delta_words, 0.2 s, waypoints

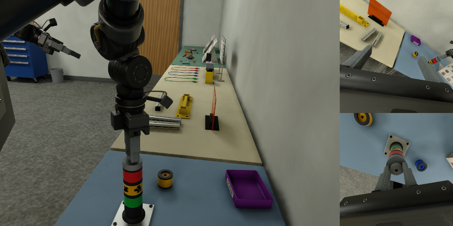R -82 324 527, 0 100 0, 45 0 -89, 29. L -398 167 1039, 91 41 -8, 4 -29 -96, 110. Base. Camera 528, 1 37 93, 100 -4 0

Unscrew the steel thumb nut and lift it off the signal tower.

R right 0 cw 17 open 12 L right 0 B500500500
